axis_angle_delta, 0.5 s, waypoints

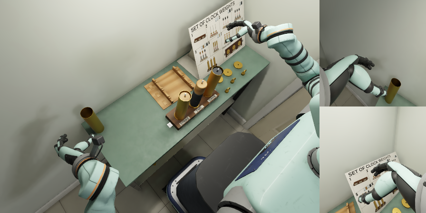R 467 -354 322, 62 44 -64, 57 -82 -1, 67, tips 13 0 104, 20 79 105, 5 79 105. L 468 347 323, 63 -44 -64, -58 -82 -1, 66, tips 13 0 105, 20 -79 106, 5 -79 105. Base. Camera 187 279 866, 33 -31 -89, -65 -76 2

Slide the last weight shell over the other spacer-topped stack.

right position: 0.0 0.2 0.1; rotation: -0.99 0.04 -0.12 0.2; gripper: 6.7; thumb: 0.0 0.0 0.0; middle: 0.0 0.0 0.0
left position: 0.0 0.3 -0.1; rotation: -0.97 -0.14 -0.22 0.2; gripper: 6.6; thumb: 0.0 0.0 0.0; index: 0.0 0.0 0.0; middle: 0.0 0.0 0.0
base: 0.1 13.4 0.1
